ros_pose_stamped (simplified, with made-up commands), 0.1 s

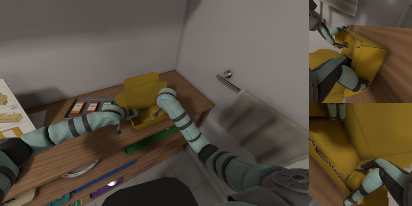R 498 -186 912, -6 -37 -93, 98 16 -13, 81, tips 12 -11 103, 19 91 103, 3 90 105. L 509 15 889, 47 16 -87, -25 97 4, 25, tips 13 -22 104, 18 -60 105, 3 -58 104. Base. Head -13 43. Camera 113 -19 1420, 66 -17 -74, -23 -97 2
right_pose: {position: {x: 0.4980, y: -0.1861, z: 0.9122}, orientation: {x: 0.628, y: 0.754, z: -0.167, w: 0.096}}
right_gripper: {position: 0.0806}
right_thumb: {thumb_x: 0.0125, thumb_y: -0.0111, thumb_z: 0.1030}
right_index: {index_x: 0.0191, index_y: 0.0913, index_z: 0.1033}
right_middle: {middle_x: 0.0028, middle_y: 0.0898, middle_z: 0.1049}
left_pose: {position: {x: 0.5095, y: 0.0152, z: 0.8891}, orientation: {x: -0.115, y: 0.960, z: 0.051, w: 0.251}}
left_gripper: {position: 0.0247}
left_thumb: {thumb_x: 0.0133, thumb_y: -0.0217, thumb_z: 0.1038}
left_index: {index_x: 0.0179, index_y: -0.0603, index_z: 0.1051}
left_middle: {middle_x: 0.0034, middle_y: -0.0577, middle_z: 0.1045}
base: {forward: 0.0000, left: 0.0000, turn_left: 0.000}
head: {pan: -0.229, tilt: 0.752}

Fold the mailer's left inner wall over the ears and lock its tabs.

right_pose: {position: {x: 0.4982, y: -0.1865, z: 0.9114}, orientation: {x: 0.626, y: 0.754, z: -0.171, w: 0.101}}
right_gripper: {position: 0.0724}
right_thumb: {thumb_x: 0.0135, thumb_y: -0.0079, thumb_z: 0.1037}
right_index: {index_x: -0.0009, index_y: 0.0883, index_z: 0.1003}
right_middle: {middle_x: 0.0216, middle_y: 0.0867, middle_z: 0.1034}
left_pose: {position: {x: 0.5096, y: 0.0153, z: 0.8896}, orientation: {x: -0.117, y: 0.959, z: 0.045, w: 0.253}}
left_gripper: {position: 0.0084}
left_thumb: {thumb_x: 0.0143, thumb_y: -0.0367, thumb_z: 0.0998}
left_index: {index_x: 0.0171, index_y: -0.0497, index_z: 0.1032}
left_middle: {middle_x: 0.0034, middle_y: -0.0545, middle_z: 0.1036}
